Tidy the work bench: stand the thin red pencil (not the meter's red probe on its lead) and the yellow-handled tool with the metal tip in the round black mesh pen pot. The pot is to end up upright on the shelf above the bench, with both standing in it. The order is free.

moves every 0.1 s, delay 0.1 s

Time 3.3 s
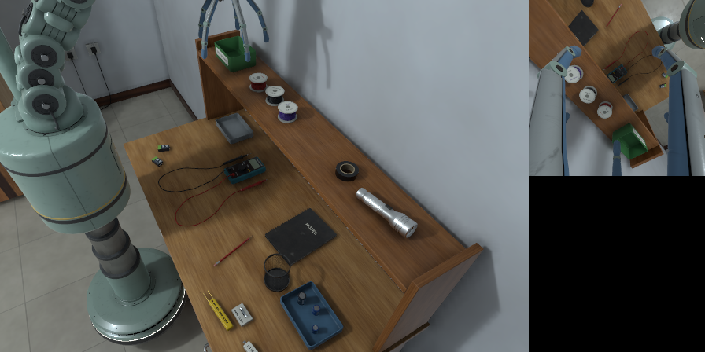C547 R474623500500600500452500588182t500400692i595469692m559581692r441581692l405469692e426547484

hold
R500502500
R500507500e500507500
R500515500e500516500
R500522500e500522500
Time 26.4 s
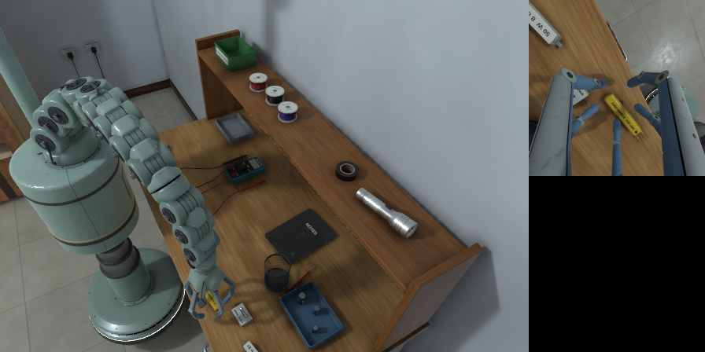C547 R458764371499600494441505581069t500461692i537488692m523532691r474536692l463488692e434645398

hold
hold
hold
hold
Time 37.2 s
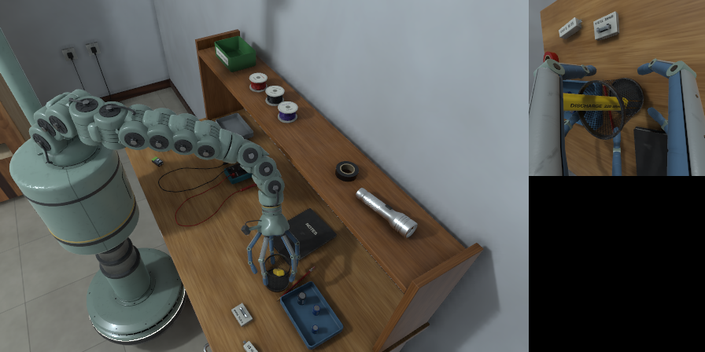C547 R506761396507585448548543576118t500435692i561480691m538553692r462552692l439480691e458663441

Rt500503500
Rt500504500m499499500
Rt500504500i493502500m496494500r505494500l507502500
Rt500501500i497501500m498498500r502498500l503501500
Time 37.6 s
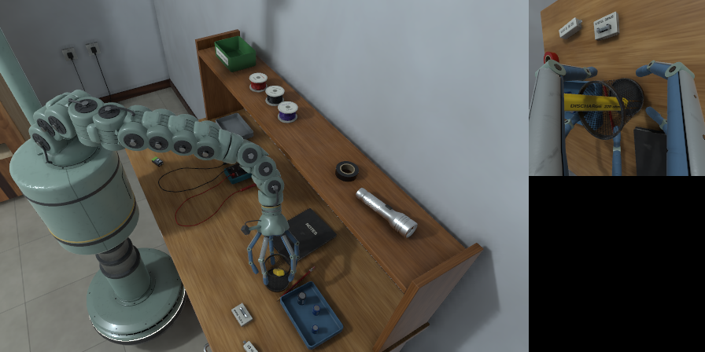C547 R506761396507585448548543576111t500438692i558481691m536550692r464550692l442481691e458663440

Rt500505500i493502500m496495500r504495500l507502500
Rt500510500i491503500m494492500r505493500l509503500
Rt500511500i489504500m493490500r507490500l511504500
Rt500512500i489504500m493490500r507490500l500500501
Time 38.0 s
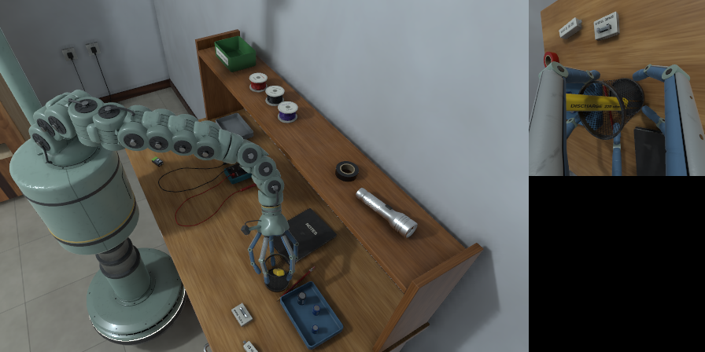C547 R506761396507585448548543576092t500446692i549484691m530542692r470542692l451484691e458663440

Rt500501500i499500500m499499500r503496500l501500500
Rt500504499i495502499m495493499r503495499l510503499
Rt500508498i489503497m490487497r508489497l517505497
R500500500t500513498i484505497m487483496r511485496l519506497
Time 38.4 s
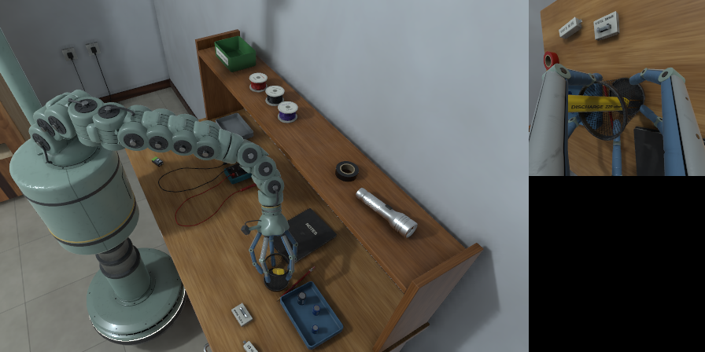C547 R506761396507585448548543576084t500450691i541487691m529539692r473538692l453485692e458663440

Ri488504498
Rt500510499l518506497
Rr511486497
Ri489504498
Ri489505498r511486497l518507497
R500495500
R500486500
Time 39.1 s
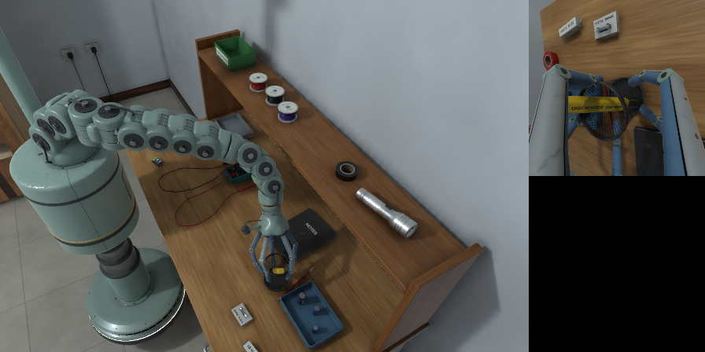C547 R506761396507585448548543576081t500453691i539487690m528538691r473537691l454485691e458663440

R499473502i488505498m488485497r511486497l517507497
R498460505500499501500i488505498m488485497r511486497l517507497
R498449507501495501500i489505498m488485497r512486497l517507497
R495445508503491503500i489506497m488485496r512486496l517507497
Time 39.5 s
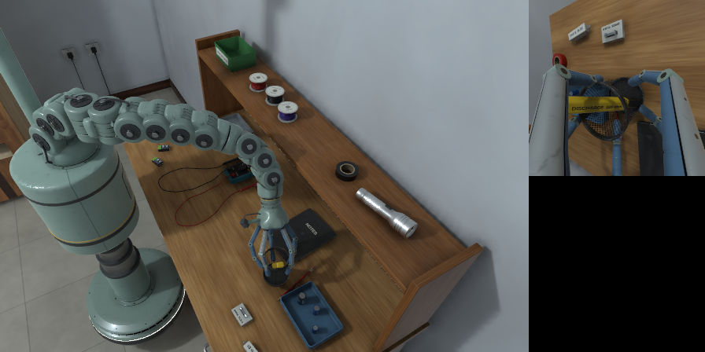C547 R506750397507585448548543577081t500453691i539487691m528538691r473537691l454485691e458653442

R495443509504487503500i489506497m488485496r512486496l517508497
R495445511505483504500i489506497m488485497r512487496l517508497
R493446512505482504500i489506497m488486497r512487496l517508497
R494446512505481503500i489506497m488486497r512487496l517508497
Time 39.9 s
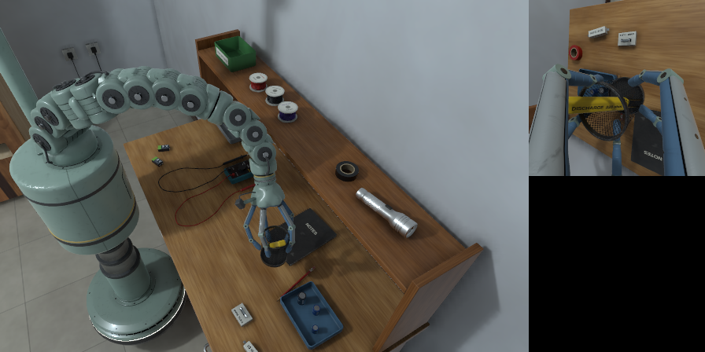C547 R503728401513588454531540586080t500453691i539487691m527538691r473537691l454485691e452627445

R494446512504481503500i489506498m488486497r512487496l517508497
R493447513504481503500i489506498m488486497r512487496l517508497
R494447514503481502500i489506498m488486497r512487496l517508497
R494448514503481502500t500509499i489506497m488486497r512487496l517508497
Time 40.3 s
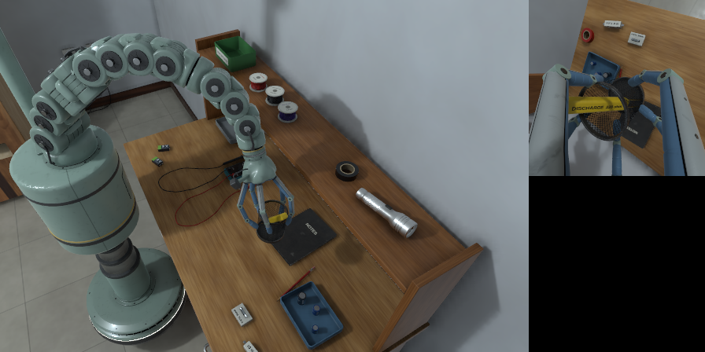C547 R501705407522591465504535593080t500453691i539487691m527538691r473537691l454485691e442605446

R496448516502481501500i489507497m487486497r512487496l517508497
R499448517502480500500i489507497m487486496r512487496l517509497
R502450520502480499500i489507498m487486497r512486496l517509497
R505452522501481499500i489507498m487486497r512486496l517509497
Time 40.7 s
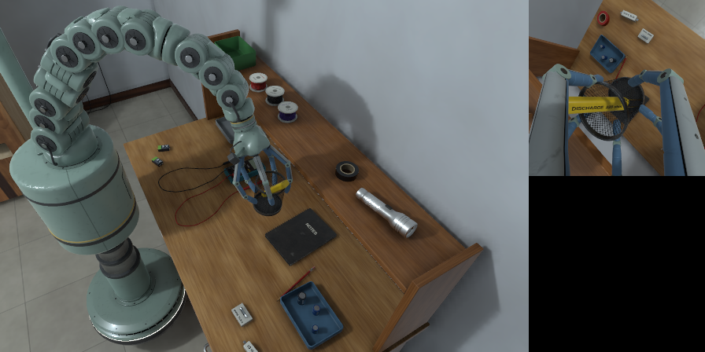C547 R499684415529592475477532592080t500453691i539487691m527538691r473537691l454485691e430588445

R511456526500481499500i489507498m487486497r513486496l517509497
R517462531500480498500i489507497m487486496r513486496l517509497
R523471534500480497500i489507497m487486496r513486496l517509497
R529479535500481496500t500508499i489507497m487486496r513486496l516509497
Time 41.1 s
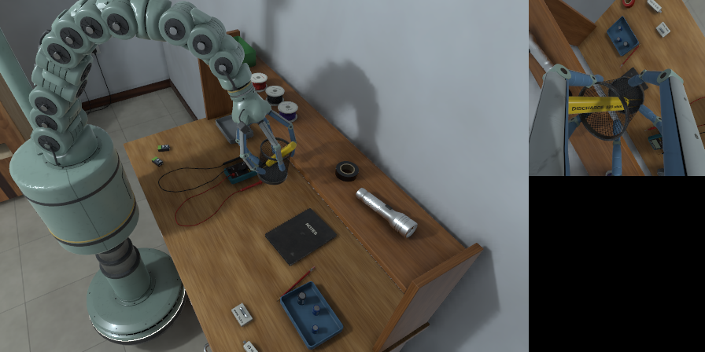C547 R504665426537592486452532582080t500453691i539487691m527538691r473537691l454485691e425580446

R534490537500482496500i489507497m487486497r513486496l516509497
R539497538499483496500i489507497m487486497r513486496l516509497
R539504538499486496500i489507497m487486497r513486496l516509497
R537510537500490497500i489507497m487486496r513486496l516509497
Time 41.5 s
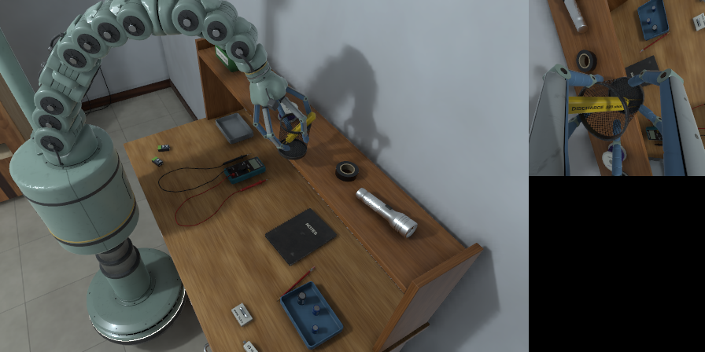C547 R518659443544590496434536566080t500453691i539487691m527538691r473537691l454485691e432583450

R532513530500495497500i489507497m487486496r513486496l516509497
R522518520i489507497m487486496r513486495l516509497
R510516511i489507497m487486496r513486495l516509497
R503507504i489507497m487486496r513486495l516509497
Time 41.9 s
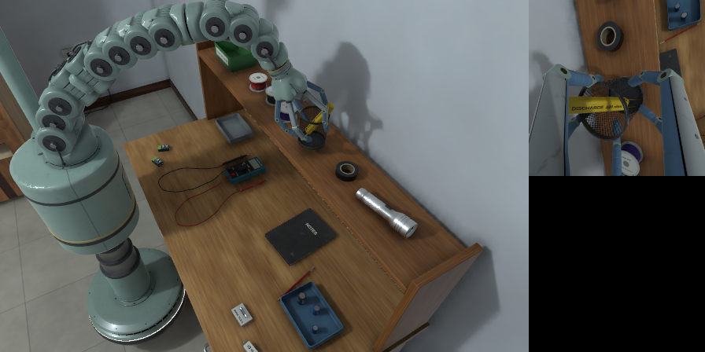C547 R531665456546589499429537559080t500453691i539487691m527538691r473536691l454485691e443594457

Ri489507497m486486496r513486496l516509497
Ri490507497m486485496r513486496l516509497
Ri490507497m486485496r513486496l516509497
R500501500i490507498m486486497r513486496l516509497
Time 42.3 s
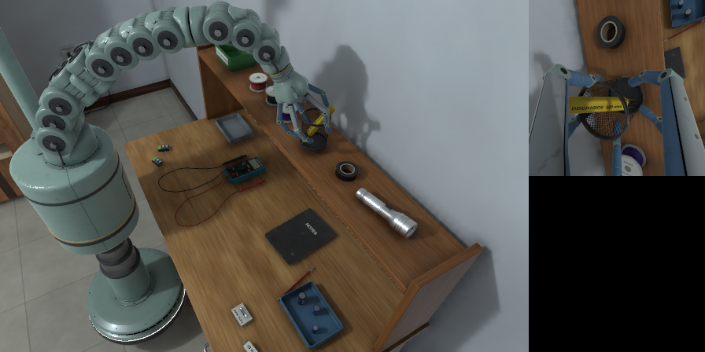C547 R532667457547588500429538559080t500453691i539487690m527537691r474536691l454485691e443594458

R499502499500500499500i490507498m487486497r513486496l516509497
R499504498501501498500i490507498m487486497r513486496l516509497
R497505497501502498500i489508497m486485496r514486496l516509497
R499505498i489508497m486485496r514486496l516509497
